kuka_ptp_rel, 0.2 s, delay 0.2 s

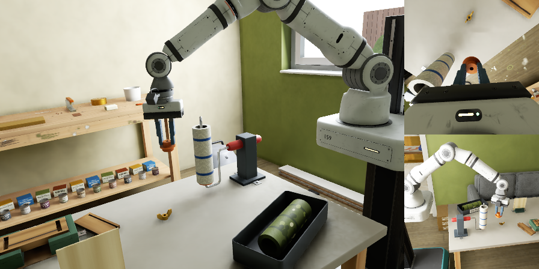R joints 17 47 76 0 57 -75, 679 -193 193, 0 -1 -100, 85 -53 0, 25. Torso joints 570. Base. Camera 951 632 467, -41 -86 -29, -89 45 -8

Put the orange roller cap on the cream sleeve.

PTP_REL {A1 -0.11, A2 -6.13, A3 4.73, A4 0.00, A5 1.41, A6 0.10}
GRIP(0.0)
